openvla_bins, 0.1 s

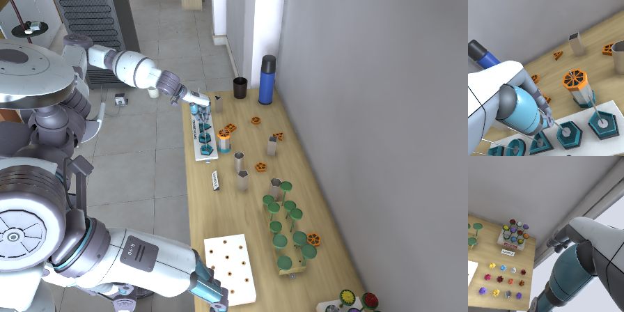R -96 207 472, -1 69 72, 99 9 -8, 119, tips 21 -14 152, 30 130 154, 6 130 155. L -147 -174 1477, 7 68 73, -95 28 -17, 0, tips 21 -49 153, 25 -68 155, 9 -55 83. Base. Camera 1931, 0 -69 -72

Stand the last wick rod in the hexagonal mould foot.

128 128 128 128 128 128 255 128 128 128 128 128 128 128 128 128 128 128 128 128 128 128 1 128 128 128 128 128 128 128 128 128 128 128 128
